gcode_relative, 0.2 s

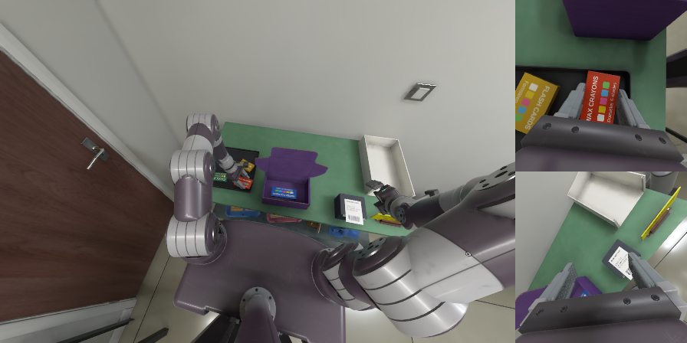R 355 -358 1128, 63 -12 -77, -59 -73 -36, 94. L 426 191 862, -5 -47 -88, -100 8 1, 57. Base. Camera 9 16 1707, 51 12 -85, 23 -97 0

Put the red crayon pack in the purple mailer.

T2 G91 G1 X-0.3 Y-0.7 Z16.5 A0.0 B0.0 C0.0 S54.1
